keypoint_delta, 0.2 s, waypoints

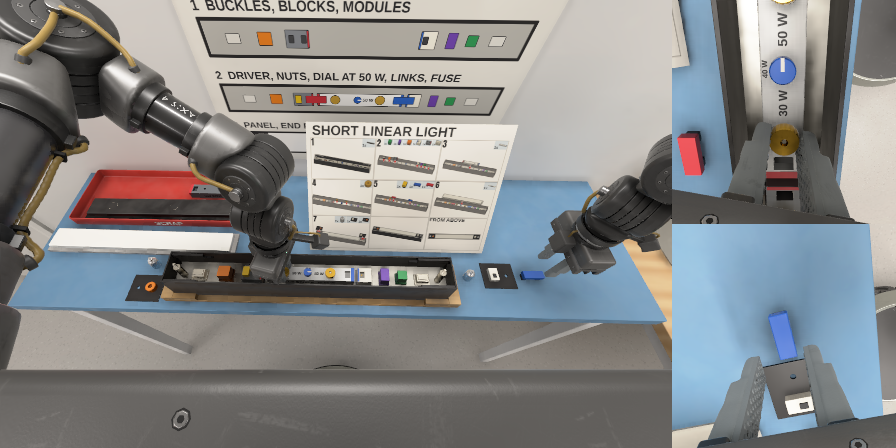R 452 571 266, 0 100 0, -3 0 -100, 31. L -110 573 252, 0 100 0, -26 0 -97, 21. Base. Head 0 57. Camera 1498, 0 84 54, 100 0 0

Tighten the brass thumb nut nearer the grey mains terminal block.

R500500500 L501499501489500515511500482 B500500500
